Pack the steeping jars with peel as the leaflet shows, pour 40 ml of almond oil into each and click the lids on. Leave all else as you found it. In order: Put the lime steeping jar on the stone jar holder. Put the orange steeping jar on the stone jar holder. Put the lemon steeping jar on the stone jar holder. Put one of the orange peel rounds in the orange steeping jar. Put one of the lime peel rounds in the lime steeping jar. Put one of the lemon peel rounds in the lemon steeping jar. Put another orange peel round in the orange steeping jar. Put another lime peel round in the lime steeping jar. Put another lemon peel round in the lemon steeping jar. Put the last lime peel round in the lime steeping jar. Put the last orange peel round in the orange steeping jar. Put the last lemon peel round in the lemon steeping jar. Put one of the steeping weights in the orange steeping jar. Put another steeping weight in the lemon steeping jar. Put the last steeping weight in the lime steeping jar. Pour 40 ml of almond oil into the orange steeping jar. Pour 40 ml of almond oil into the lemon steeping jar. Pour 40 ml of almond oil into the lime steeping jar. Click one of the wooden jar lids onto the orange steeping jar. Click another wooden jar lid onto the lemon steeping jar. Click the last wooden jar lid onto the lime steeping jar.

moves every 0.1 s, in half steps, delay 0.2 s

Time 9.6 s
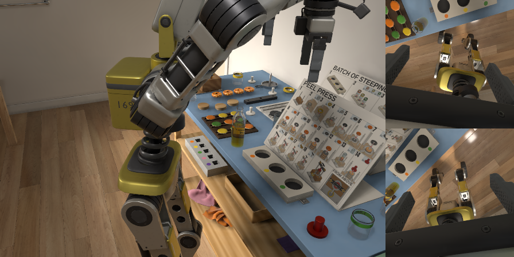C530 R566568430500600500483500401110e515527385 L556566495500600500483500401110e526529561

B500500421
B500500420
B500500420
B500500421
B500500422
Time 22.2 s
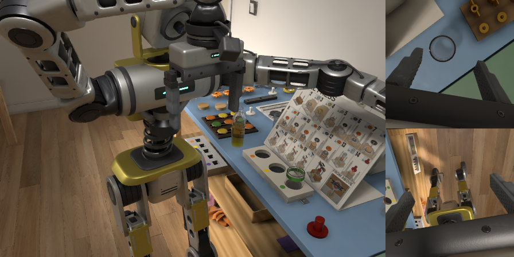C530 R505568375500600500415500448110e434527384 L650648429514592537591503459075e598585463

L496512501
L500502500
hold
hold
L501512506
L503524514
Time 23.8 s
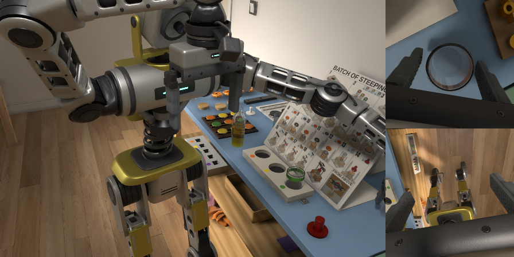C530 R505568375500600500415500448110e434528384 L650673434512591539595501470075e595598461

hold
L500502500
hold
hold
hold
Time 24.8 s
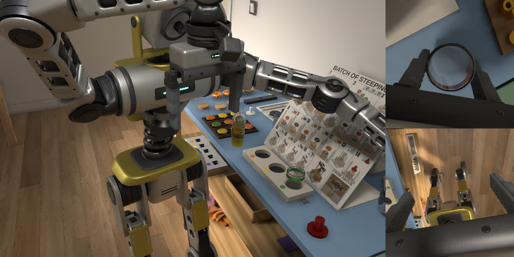C530 R505568375500600500415500448110e434528384 L647670433513591539595500468057e597596463

L420484441500520502500e497474488
L417486440500520500500
L418486442500520500500
L418486442500522500500
L417484440500522502500
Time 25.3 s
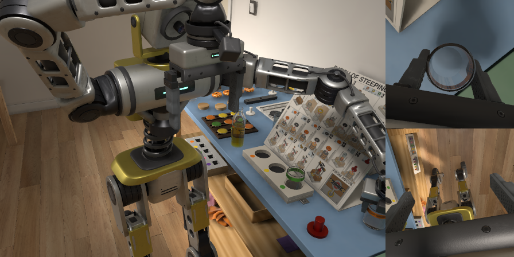C530 R505568375500600500415500448110e435527384 L626666417521591536587500450057e597589463

L417484440500522502500
L417486440500522500500
L417486440500520500500
L417484440500520500500
L417486440500522500500
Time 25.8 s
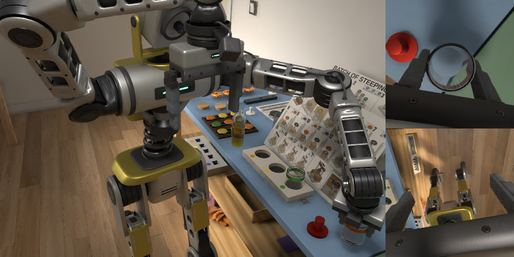C530 R505568375500600500415500448110e434527384 L603662400527591531574500433057e593587452

L420486441498522500500
L422486443498520500500
L427488448500518500500
L443490461500514500500
L462494472500510500500
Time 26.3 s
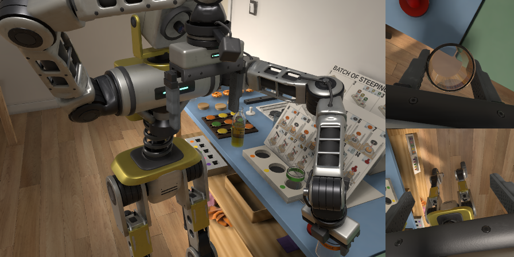C530 R505568375500600500415500448110e434527384 L581658384533591524560500420057e582586438

L482496486500506500500
hold
hold
hold
hold
hold
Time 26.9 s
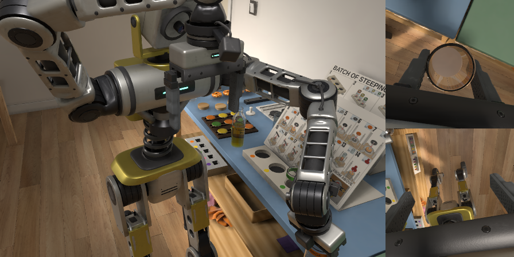C530 R505568375500600500415500448110e434527384 L574657379534591522554500416057e576586432

B494500500
B483500500
B472500500
B461500500
B452500500
B445500499
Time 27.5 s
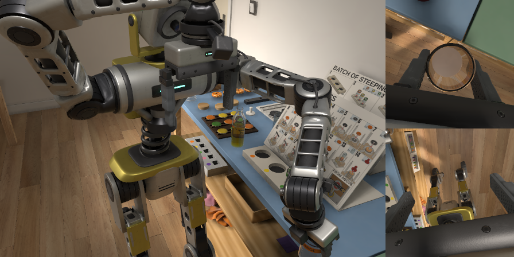C530 R500568382500600500415500448110e429527394 L569657386534591522554500416057e570586442

B440500499
B437500500
B437500500
B438500499
B442500499
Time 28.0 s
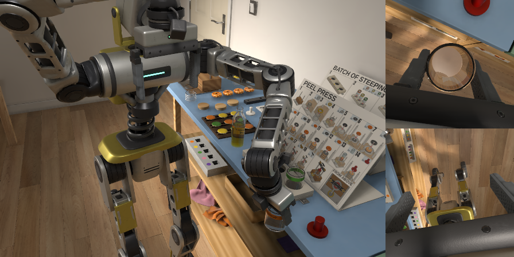C530 R483568410500600500415500448110e411527422 L552657414535591522554500416057e553586470

B447500500
B455500500
B464500500
B474500500
B485500500
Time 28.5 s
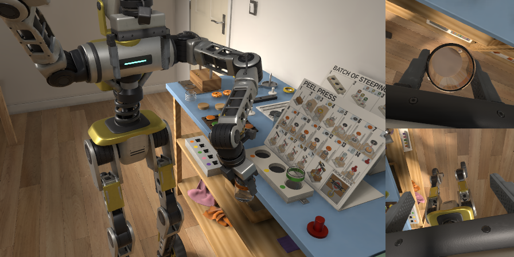C530 R467568435500600500414500448110e397527446 L536657439535591522554500416057e539586494

B495500502
B501500511
B501500524
R502500501 L502500501 B500500539
B499500551
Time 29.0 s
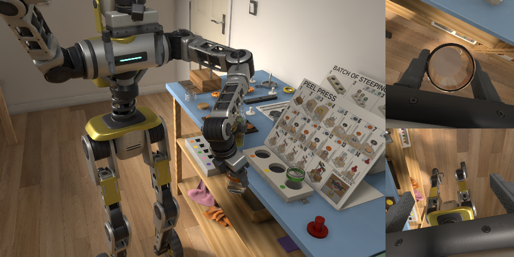C530 R466568440500600500415500447110e396527448 L535657445534591522555500417057e537586498

B499500560
R502500500 L502500501 B500500567
B500500570
B500500570
B500500568
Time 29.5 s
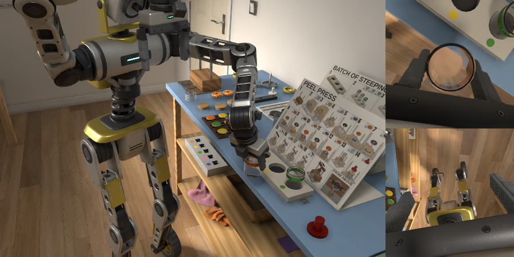C530 R485568448500600500427500431110e414527443 L551657467529591529571500429057e543586520

B500500562
B500500553
B500500542
L498498499 B500500529
B500500514
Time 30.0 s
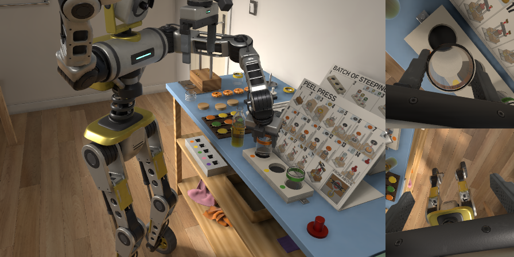C530 R505568464500600500447500415110e438527441 L565657499521591535586500449057e543586548

R498500499 L499500496
L499500496
hold
R500500500
hold
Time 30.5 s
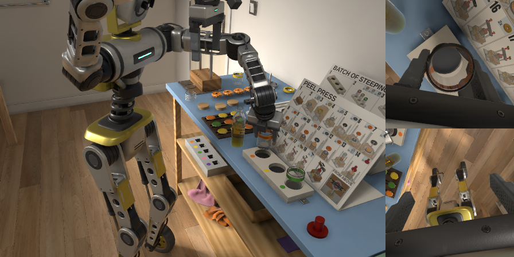C530 R508568467500600500451500413110e443527441 L566657505519591536589500454057e542586553

hold
L500514502
L501528504
L499534504
L499530502
L498520500
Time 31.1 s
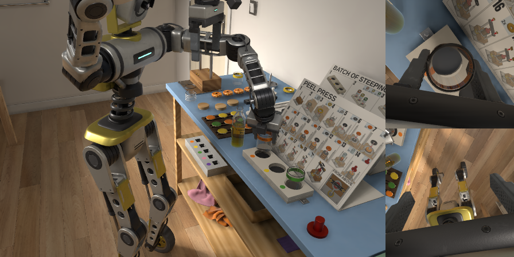C530 R508568467500600500451500413110e443527441 L566660506519591536589500454057e542588553

L500506500
hold
hold
L500502502
L501506504500498500500
L501510504
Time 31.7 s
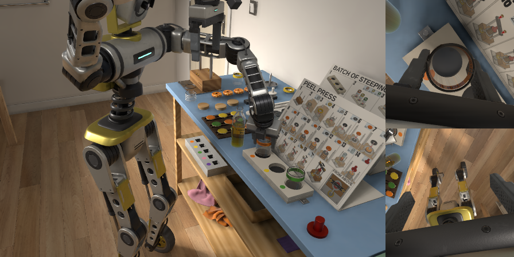C530 R508568467500600500451500413110e443527441 L566665506519591536589500454057e542590553

L500514502
L500520500
L500522500
L500512500
L498504499
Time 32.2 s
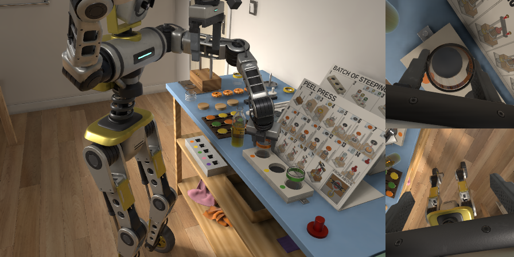C530 R508568467500600500451500413110e443527441 L566668507519591537589500455057e542592553

hold
hold
L500500500500500500515
hold
hold
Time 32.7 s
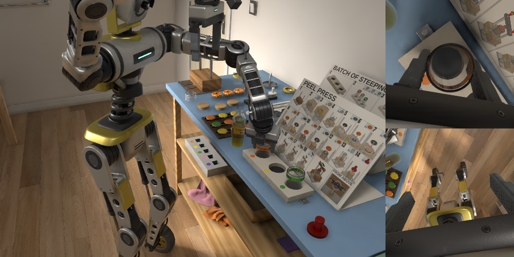C530 R508568467500600500451500413110e443527441 L566670507519591536589500454057e541593552

hold
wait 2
L500482500
L500460502
L501436504
L501420512
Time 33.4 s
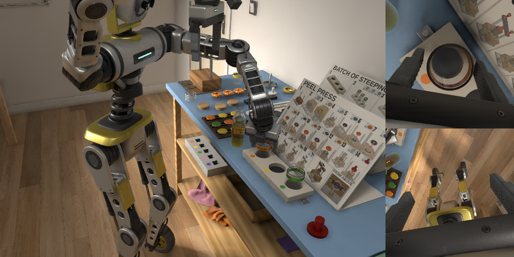C530 R508568467500600500451500413110e443527441 L566666507519591536589500454072e542591553

L502422541500496500500
L501436570500492502500
L500456591500490502500
L500474599502488500503
L501482603502488500500
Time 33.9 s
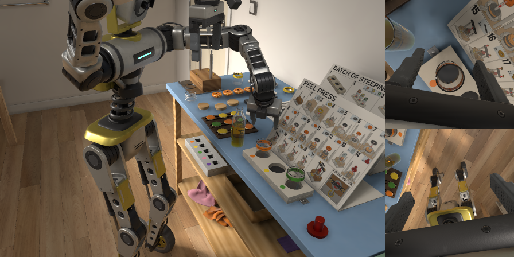C530 R508568467500600500451500413110e443527441 L567648518517591537591500458072e545581564

L501482605500488502500
L499482605500488502500
L499486605502488500500
L501490605502488500500
L501492605500488502500
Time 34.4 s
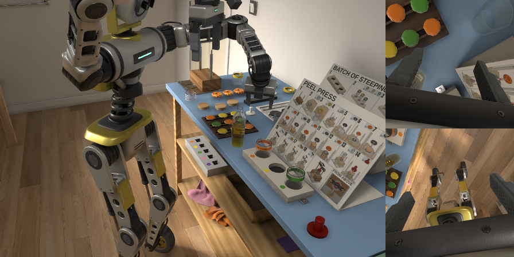C530 R508568467500600500451500413110e443527441 L566643547513591538595500468075e545577592

L501494605500490502500e462500588
L501498605500490500500e455502585
L501500603500488500500
L499500605502488500500
L501498605502488500500
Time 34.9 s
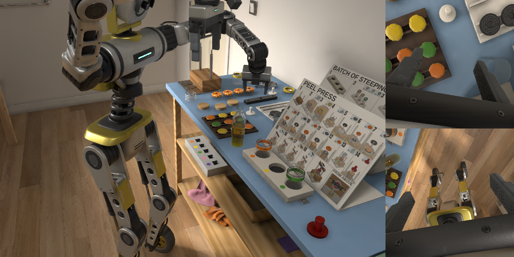C530 R508568467500600500451500413110e443528441 L566641579508592539598500479075e532579622

L501500605502488500500
L501500605500490500500
L501500605500490500500
L501500605502488500500
L501500603502488500500
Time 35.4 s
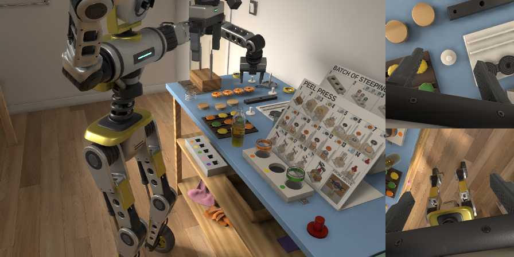C530 R508568467500600500451500413110e443528441 L566641605505592540599500489075e519583636

L501500603500490500500
L501500605500490500500
L501502605502488500500e463518515
L501506603502488500500e470520512
L501514603500488500500
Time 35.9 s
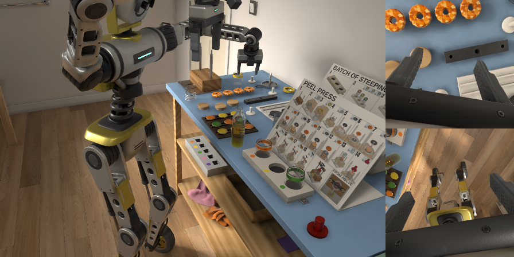C530 R508568467500600500451500413110e443528441 L566641635500591541600500499075e504588645

L501520603500490500500
L500524601502490500500
L500528599502488500500
L502530598500488500500
L504532598500490500500
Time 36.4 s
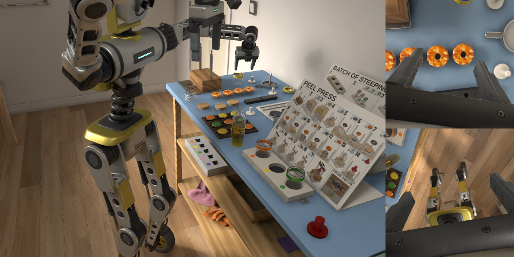C530 R508568467500600500451500413110e443527441 L566646663495591540599500511075e497591648

L503530594502490500500e524498490
L503528586502492500500
L504522565500494498500
L503514545501494498500
L503506522
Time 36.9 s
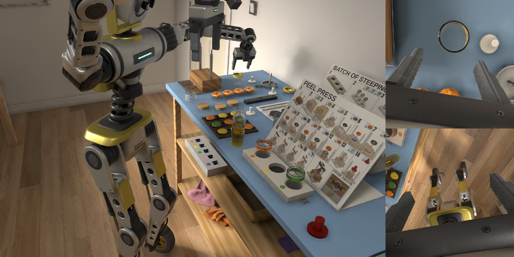C530 R508568467500600500451500413110e443528441 L566655689491591540598501520075e503590646

hold
hold
hold
hold
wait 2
L501500498
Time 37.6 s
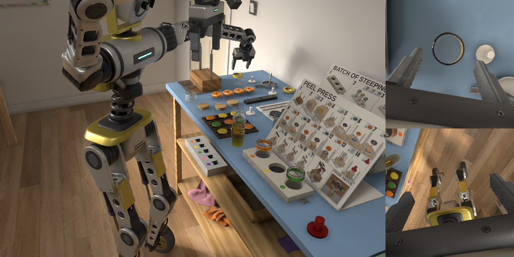C530 R508568467500600500451500413110e443528441 L566656693491591540598500522075e506589644

hold
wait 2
L498510509
L496524516
L493538520
L493546520
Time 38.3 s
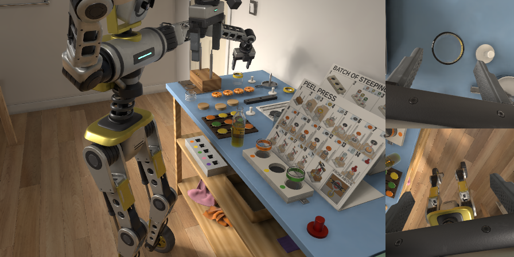C530 R508568467500600500451500413110e443528441 L566657694491591540598500522075e508589643

L496544516
L499542511
L499538506
L501532504e518524481
L500518502
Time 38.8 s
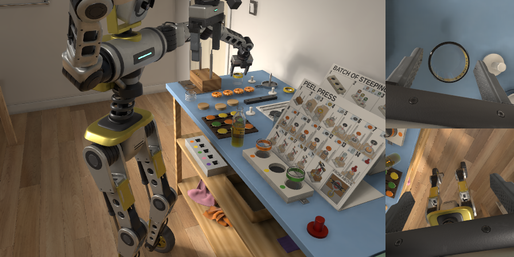C530 R508568467500600500451500413110e443528441 L565669698491591540598500522075e517590637

L498506500
hold
L500500500500500500472
hold
L498502500
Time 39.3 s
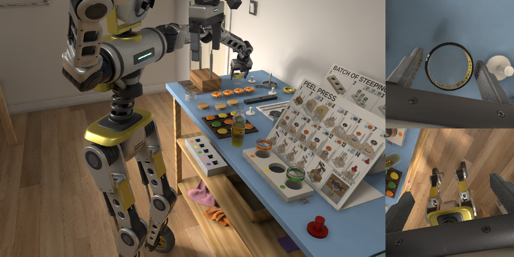C530 R508568467500600500451500413110e443528441 L565673698491591540598500522075e518592636

hold
hold
L500502500
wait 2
L500484500
L500464498
L498440492498500500500
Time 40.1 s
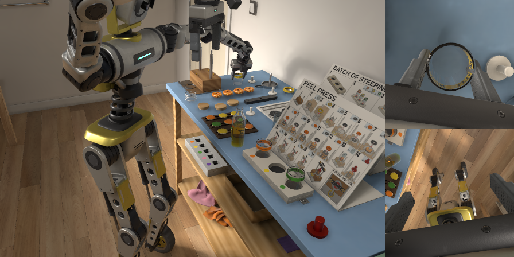C530 R508568467500600500451500413110e443528441 L565673698491591540598500522056e518592636

L500426482e449480535
Re500498498 L501422461500506500500e441482535
L503426437500512500500e440486533
L505438419502516500500e446494524
L505462404500520500500
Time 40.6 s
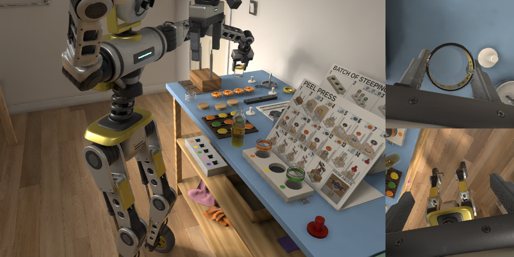C530 R508568467500600500451500413110e443527441 L565657693492592539598500520056e506587644

L505484396500522502500
L504496392500522502500
L504502390499520502500
L504502390499520502500
L503502388498520500500
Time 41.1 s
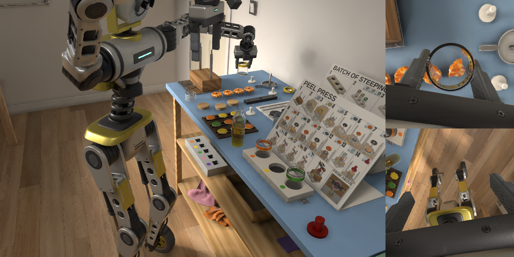C530 R508568467500600500451500413110e443527441 L567647665501591542600499500056e496585649

L503502388498520500500
L504502390499520502500e530506488
L504502392499520502500
L506502391500520500500
L504502392500522500500
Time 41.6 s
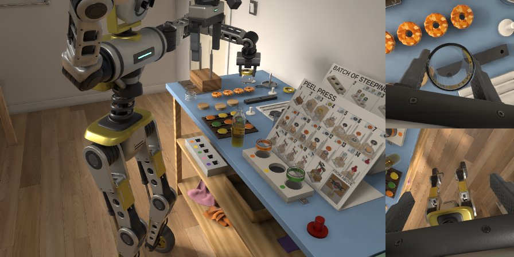C530 R508568467500600500451500413110e443528441 L568647635508591540598500481056e502586646

L504500392498522500500
L504500392498520500500
L505500394500520502500
L505500394500520500500e564498451
L504498392500520500500e563492445
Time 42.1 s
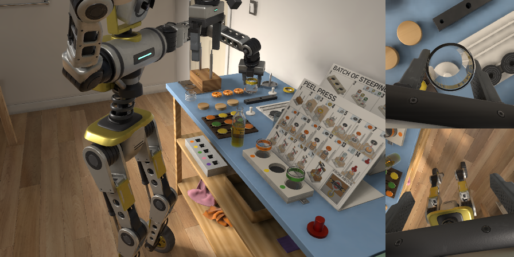C530 R508568467500600500451500413110e443528441 L570647608515591538593500463056e514587640

Re500498498 L504498392500520500500e561492440
L504500392500520500500
L507500393498520500500
L505500394498520500500
L504498392500520500500
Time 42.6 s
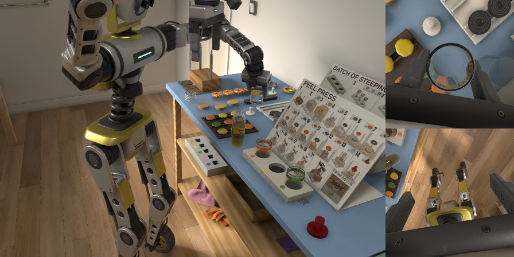C530 R508568467500600500451500413110e443527441 L571647574523591534583500445056e534586620

L504498392500520500500e541496416
L504500392500520500500
L504498392500520498500
L504498392498520499500
L504498392498520500500
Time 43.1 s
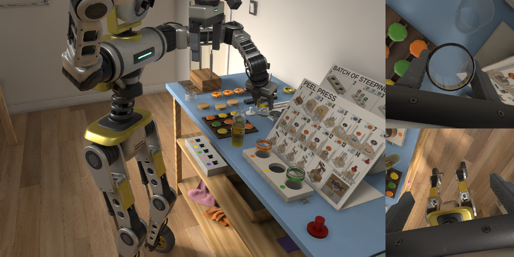C530 R508568467500600500451500413110e443527441 L573647547528591530573501431056e543586601

L502500392500520500500
L504500392500522498500
L504498392498522499500
L504498392500520500500
L504502392500520500500
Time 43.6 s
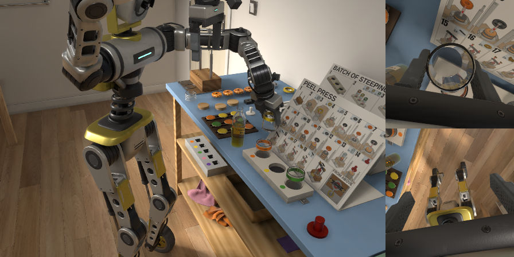C530 R508568467500600500451500413110e443527441 L574647514534591523556500417056e546587570

L503516396498522500500
L504534406498522499500
L503552435500514498500
L501564463
L502558483
